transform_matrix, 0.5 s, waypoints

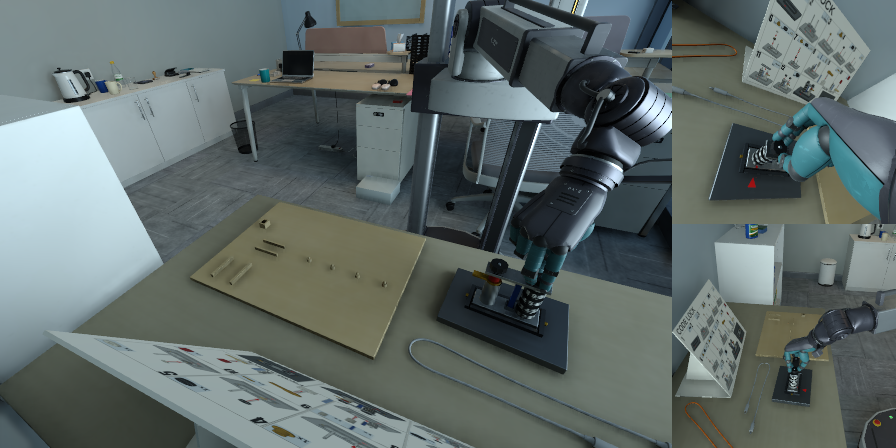R 718 191 110, 1 0 -100, 90 -45 0, 10, tips 4 35 120, 26 59 122, 8 61 122, -8 28 65, -17 31 57. Base. Camera 1119 88 443, -70 -40 -59, -46 89 -6
matrix: 0.446 0.895 0.006 0.718 0.895 -0.446 0.003 0.191 0.005 0.004 -1.000 0.110; gripper: 0.010; thumb: 0.004 0.035 0.120; index: 0.026 0.059 0.122; middle: 0.008 0.061 0.122; ring: -0.008 0.028 0.065; little: -0.017 0.031 0.057
base: 0.000 0.000 0.000

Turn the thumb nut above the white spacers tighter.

matrix: 0.527 0.850 0.000 0.717 0.850 -0.527 0.001 0.192 0.001 0.000 -1.000 0.110; gripper: 0.000; thumb: 0.027 0.069 0.100; index: 0.020 0.040 0.114; middle: 0.005 0.043 0.113; ring: -0.008 0.029 0.063; little: -0.016 0.031 0.057
